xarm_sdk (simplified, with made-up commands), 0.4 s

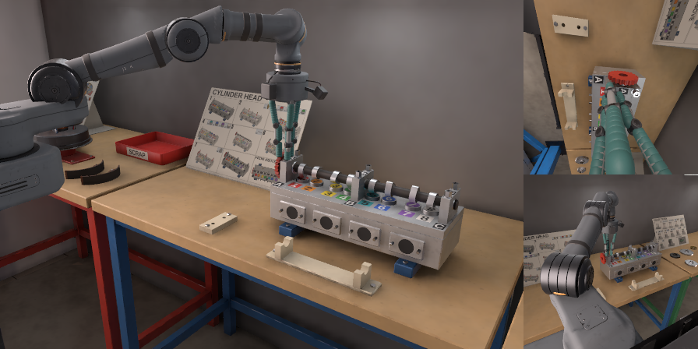R 610 -308 1012, 0 0 -100, 67 75 0, 19. Base. Camera -324 -922 1359, 76 56 -34, 59 -80 0
arm.set_servo_cartesian([609.8, -308.1, 1012.0, -179.9, -0.3, 138.2])
arm.set_gripper_position(126)
base.move(0.0, 0.0, 0.0)

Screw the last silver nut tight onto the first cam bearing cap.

arm.set_servo_cartesian([610.8, -307.4, 1013.8, -180.0, -0.3, 173.7])
